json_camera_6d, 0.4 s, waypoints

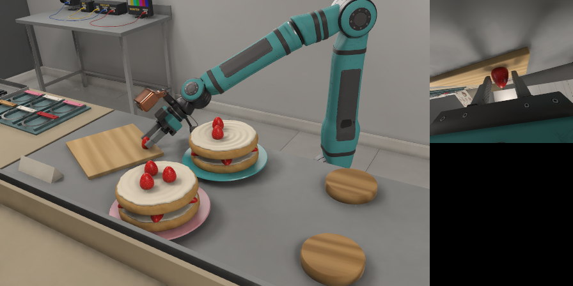R -222 -7 1422, -72 69 4, 36 43 -83, 44. Camera 699, -5 -88 -48
{"arm": {"position": [-0.222, -0.007, 1.422], "rotation": [0.591, 0.584, 0.556, 0.361, 0.425, -0.830], "gripper": 0.044}}

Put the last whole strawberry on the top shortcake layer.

{"arm": {"position": [-0.222, -0.003, 1.425], "rotation": [0.589, 0.578, 0.565, 0.366, 0.433, -0.824], "gripper": 0.044}}
